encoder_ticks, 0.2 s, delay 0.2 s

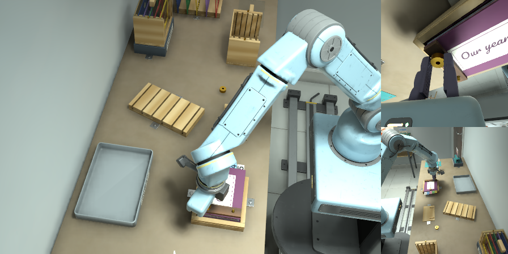R joints -23 37 19 99 -30 54 -122, 479 313 866, 0 0 -100, -38 -92 0, 20. Torso joints 443. Camera 474 866 1859, 7 -62 -78, -99 -14 3
1781,2471,2268,3180,1702,2663,665,20,443

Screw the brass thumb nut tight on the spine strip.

1739,2465,2215,3181,1750,2653,863,0,443
